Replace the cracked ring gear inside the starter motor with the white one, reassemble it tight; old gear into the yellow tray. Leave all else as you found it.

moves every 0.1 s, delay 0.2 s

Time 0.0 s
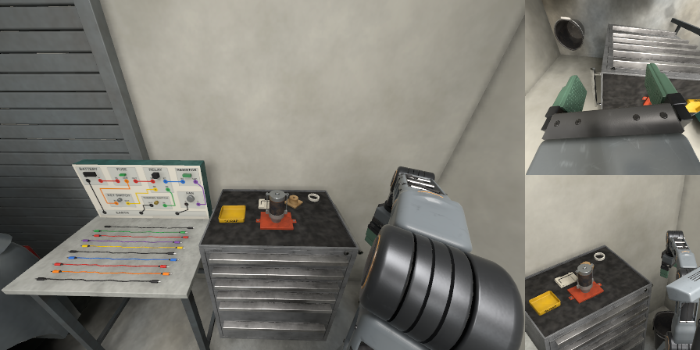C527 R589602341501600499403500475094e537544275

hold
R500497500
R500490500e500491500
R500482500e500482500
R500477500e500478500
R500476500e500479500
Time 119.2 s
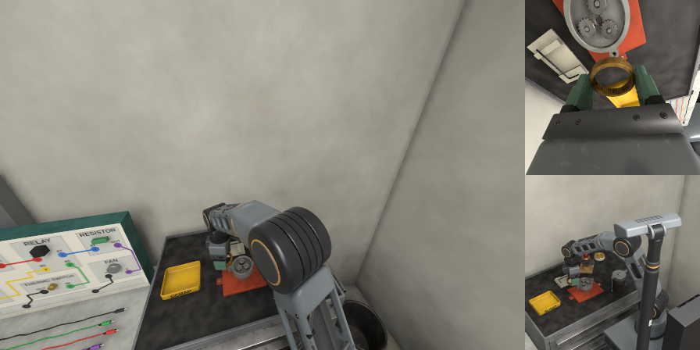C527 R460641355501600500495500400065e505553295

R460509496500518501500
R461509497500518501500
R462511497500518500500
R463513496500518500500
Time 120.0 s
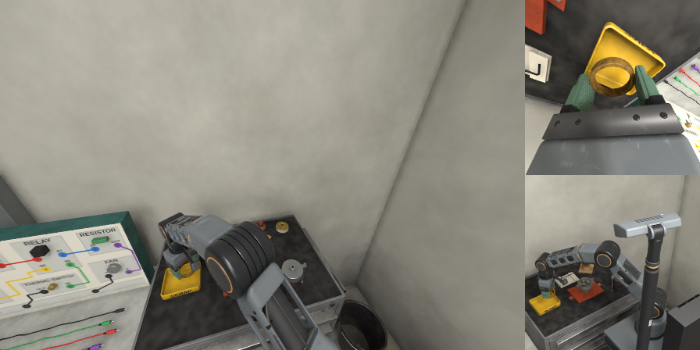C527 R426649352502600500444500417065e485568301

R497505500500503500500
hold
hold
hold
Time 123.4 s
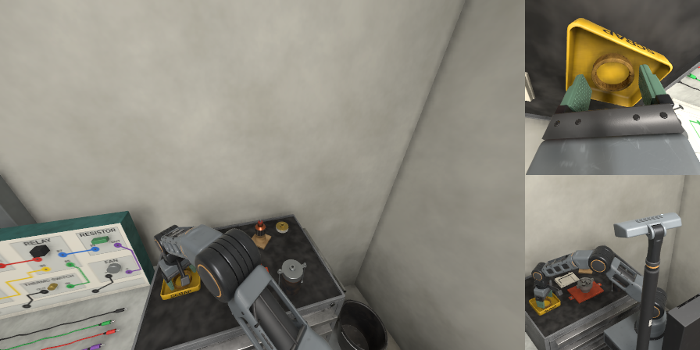C527 R422659351501600500435501424076e481573303

R533474522
R537475526
R539476527
R540478527
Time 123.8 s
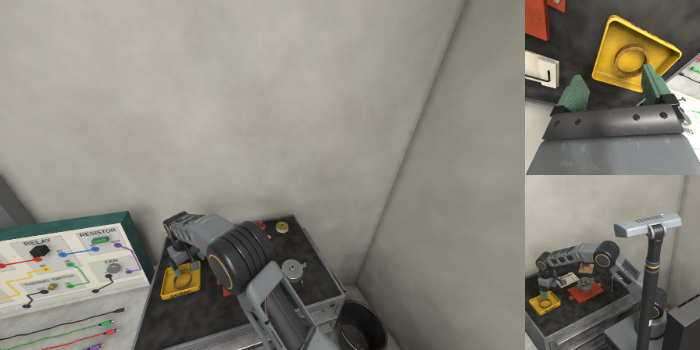C527 R431649358501600500435500424084e487567303

R541479528
R541480529
R541482529
R541484529
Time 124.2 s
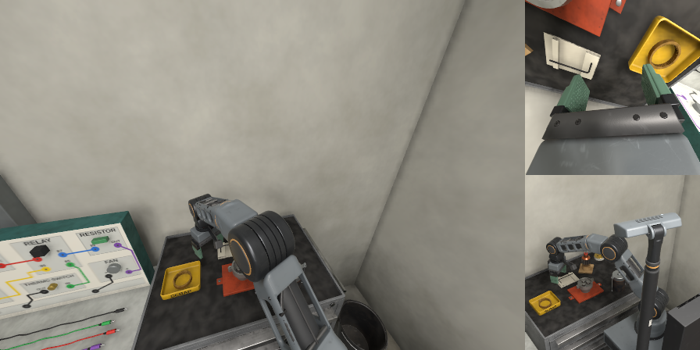C527 R448639369501600500435500424084e497563306

R542485529
R543486529500500500500
R543488529
R542490530
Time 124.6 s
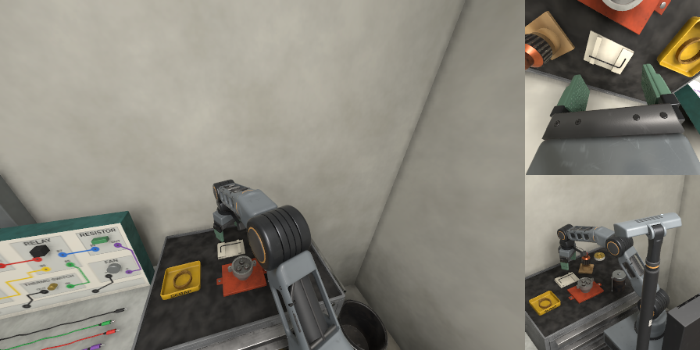C527 R466632382501600499435500424084e505562309

R543492530
R544494530
R544498530
R544502531
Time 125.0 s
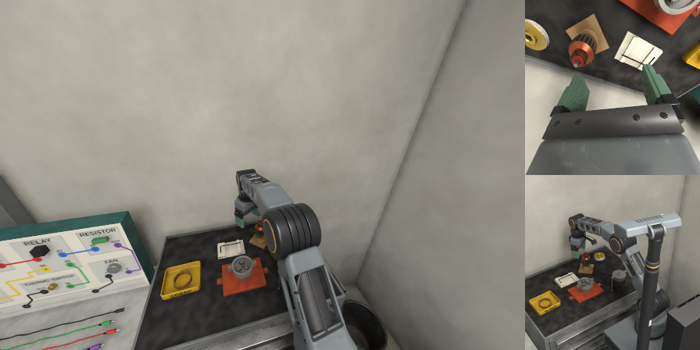C527 R485627394501600499435500424084e511565315

R543508530
R542513529
R539520527
R536528525
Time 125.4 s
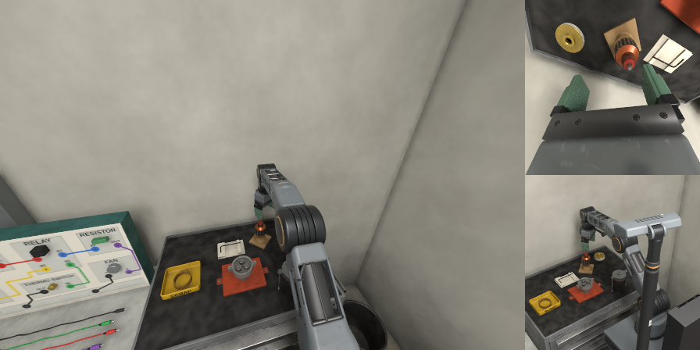C527 R504628407501600499435500424084e518573325

R529537520
R521542515
R513542510
R508537506
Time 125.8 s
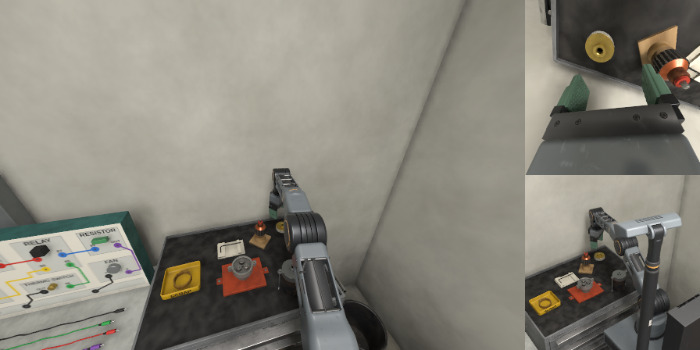C527 R519639418501600499435499424084e524586334

R504526503
R502516502
hold
R500502500
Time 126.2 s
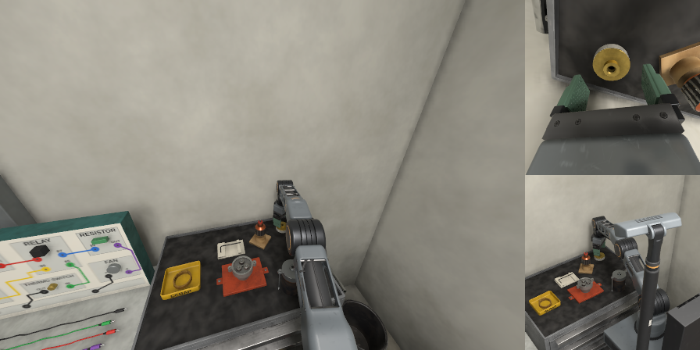C527 R523655421501600499435500424084e526593337

hold
hold
hold
hold
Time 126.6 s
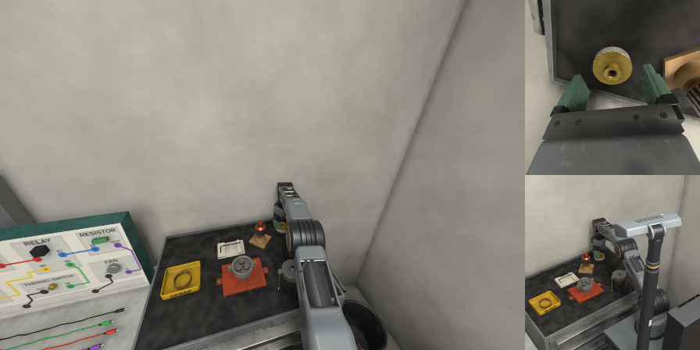C527 R523657421501600499435500424084e526594338

hold
R500503500
R500507500
R500513500
R501516500
R501515500
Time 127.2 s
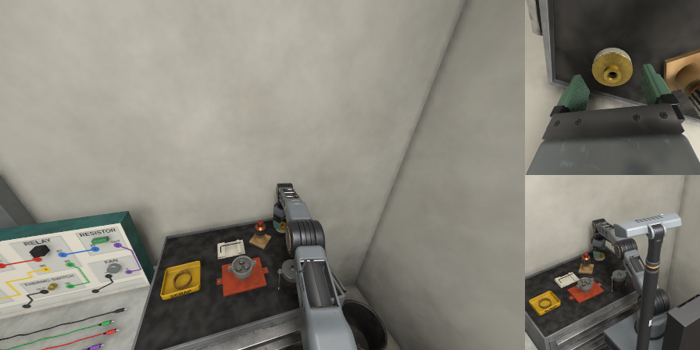C527 R523659421501600499435500424084e526594338

R500510500
hold
R500501500
R500500501500500500460
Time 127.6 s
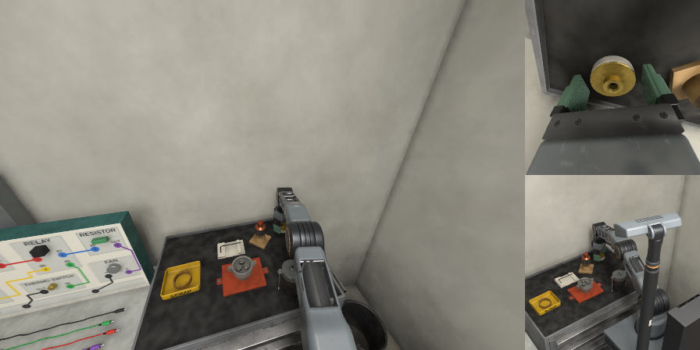C527 R524664421501600499435500424084e526597338

R500500500500500500460
R500500500500500500460
hold
hold
